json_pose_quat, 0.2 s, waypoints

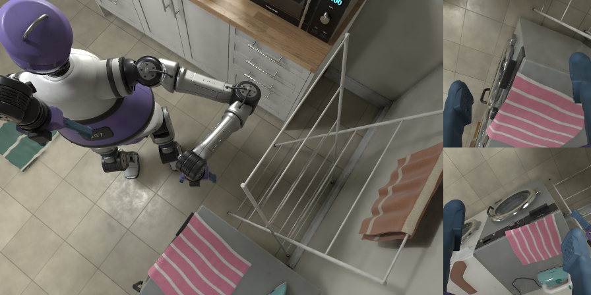R 303 57 1396, 0 0 -100, 0 100 0, 100. L 403 355 1065, 0 0 -100, 17 99 0, 100. Camera 609 413 2104, -28 4 -96, 17 99 -1
{"right": {"position": [0.303, 0.057, 1.396], "rotation": [0.000, 0.000, 1.000, 0.001], "gripper": 0.100}, "left": {"position": [0.403, 0.355, 1.065], "rotation": [0.001, -0.084, -0.996, -0.002], "gripper": 0.100}}

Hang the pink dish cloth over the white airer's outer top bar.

{"left": {"position": [0.439, 0.347, 1.048], "rotation": [0.001, -0.089, -0.996, -0.002], "gripper": 0.070}}
